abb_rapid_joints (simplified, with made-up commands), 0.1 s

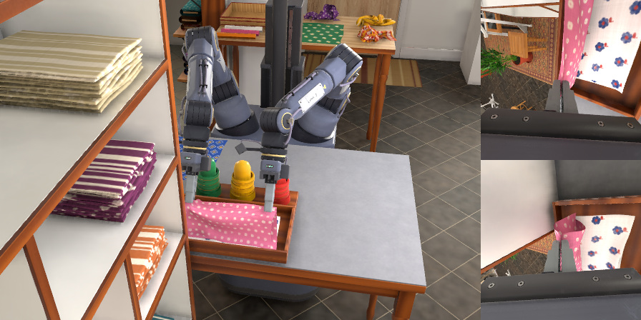R joints -22 47 -16 63 -18 43 109, 707 -128 124, 54 0 -84, -84 0 -54, 2. L joints -11 50 15 60 -50 52 -52, 706 82 124, 54 1 -84, -84 0 -54, 2. Torso joints 399. Base. Camera 1716 233 940, -82 -18 -55, -20 98 -2
T_ROB_R: MoveAbsJ [-21.7,47.2,-16.2,63.2,-18.5,42.8,108.5], v10, fine, tool0;
T_ROB_R: g_MoveTo 2.1;
T_ROB_L: MoveAbsJ [-10.6,50.3,15.0,60.4,-50.4,52.5,-52.4], v10, fine, tool0;
T_ROB_L: g_MoveTo 2.1;
Set_torso [398.6];
Set_base [0.0,0.0,0.0];

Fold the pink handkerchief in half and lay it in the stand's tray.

T_ROB_R: MoveAbsJ [-21.5,47.1,-15.9,64.1,-18.0,44.3,108.2], v80, fine, tool0;
T_ROB_R: g_MoveTo 0.0;
T_ROB_L: MoveAbsJ [-10.3,50.2,15.4,61.1,-49.3,53.9,-52.7], v80, fine, tool0;
T_ROB_L: g_MoveTo 0.0;
